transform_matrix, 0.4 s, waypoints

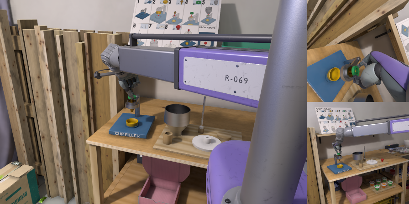R 636 507 969, 9 -34 -94, 98 17 3, 6, tips 13 37 122, 15 82 123, 6 34 79, -8 30 71, -18 31 64. Camera -269 268 1300, 92 15 -36, 17 -99 3
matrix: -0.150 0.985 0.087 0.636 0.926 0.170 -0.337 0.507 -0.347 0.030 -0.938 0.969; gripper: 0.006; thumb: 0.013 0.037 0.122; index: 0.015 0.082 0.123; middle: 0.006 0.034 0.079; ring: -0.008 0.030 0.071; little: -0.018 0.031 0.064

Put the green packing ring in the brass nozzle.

matrix: -0.149 0.985 0.087 0.636 0.926 0.170 -0.336 0.507 -0.346 0.030 -0.938 0.955; gripper: 0.000; thumb: 0.014 0.042 0.121; index: 0.015 0.079 0.124; ring: -0.008 0.029 0.071; little: -0.017 0.031 0.064
